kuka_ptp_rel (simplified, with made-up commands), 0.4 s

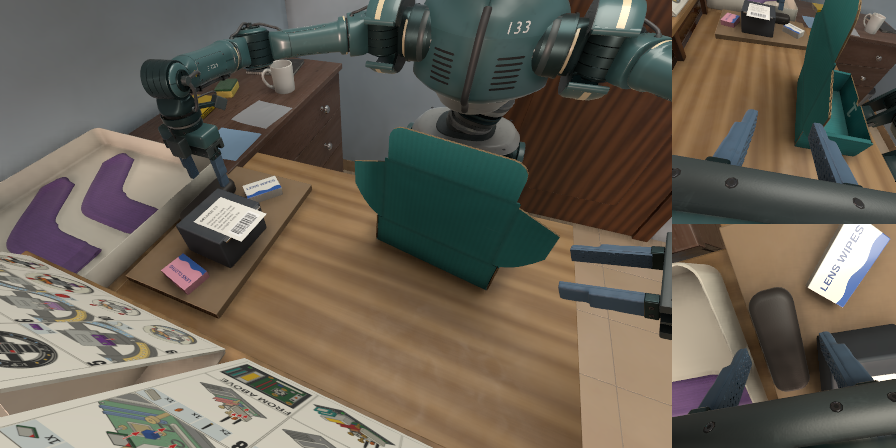R joints 83 63 -73 75 -96 100 10, 502 -454 94, -1 0 -100, -3 100 0, 73. L joints 93 42 -93 53 -25 91 90, 557 207 183, -17 -87 -46, -98 19 0, 55. Torso joints 360. Base. Camera 882 62 526, -60 -33 -73, -43 90 -5

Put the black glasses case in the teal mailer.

R: PTP_REL {A1 -5.07, A2 -0.30, A3 -1.09, A4 -1.35, A5 -0.83, A6 -6.07, A7 -1.98}
R: GRIP(65.7)
